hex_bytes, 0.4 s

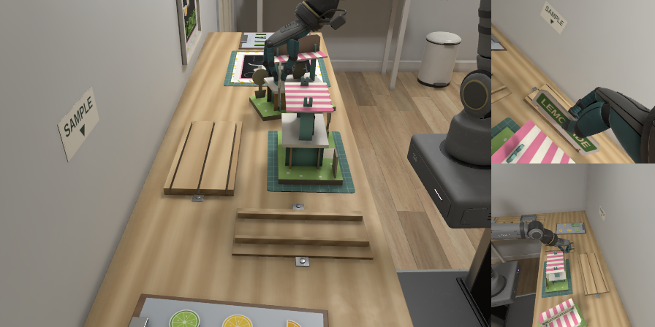R 66 343 862, -5 99 -9, -100 -5 2, 0, tips 13 32 104, 17 44 105, 4 44 105. Base. Camera 1385, -1 55 84, 100 1 0

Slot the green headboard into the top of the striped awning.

7385C474F7B78057C5FF3800800800800800800800800800800800800
